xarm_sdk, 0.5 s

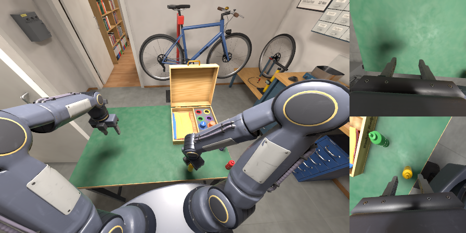R 256 -155 976, 5 -12 -99, -93 -37 0, 51. L 467 240 1073, 0 1 -100, -15 -99 -1, 58. Base. Head -12 48. Camera 49 -16 1597, 65 -14 -74, -21 -98 0
right.set_servo_cartesian([256.2, -155.4, 975.9, -179.9, -7.7, -68.0])
right.set_gripper_position(396)
left.set_servo_cartesian([466.6, 239.8, 1073.3, -179.7, 0.0, -8.4])
left.set_gripper_position(446)
base.move(0.0, 0.0, 0.0)
head.move(-11.9, 48.0)

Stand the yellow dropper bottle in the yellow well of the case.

right.set_servo_cartesian([257.6, -157.0, 925.7, -180.0, -7.7, -68.5])
left.set_servo_cartesian([467.5, 239.8, 1072.8, -179.7, 0.0, -8.4])
base.move(0.0, 0.1, 0.0)
